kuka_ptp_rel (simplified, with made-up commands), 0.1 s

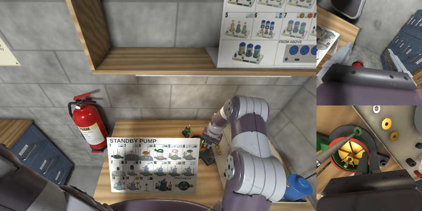R joints 13 35 30 87 1 27 -162, 459 -281 68, 1 0 -100, -52 -85 -1, 9. L joints 69 -10 22 136 0 32 -52, 136 387 216, 0 -1 -100, -30 95 -1, 94. Torso joints 804. Base. Camera 24 1 805, 72 1 -69, 1 -100 0

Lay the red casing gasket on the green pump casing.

R: GRIP(23.0)
